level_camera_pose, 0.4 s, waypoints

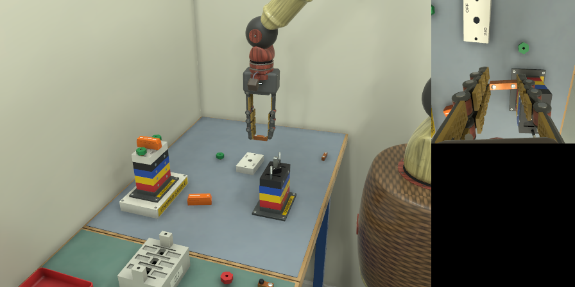R 103 529 1119, -1 100 1, 95 1 -31, 38. Camera 705, -2 45 89, 100 5 0
R526632530499600501595501469038

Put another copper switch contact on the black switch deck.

R536631510500600499592500462029
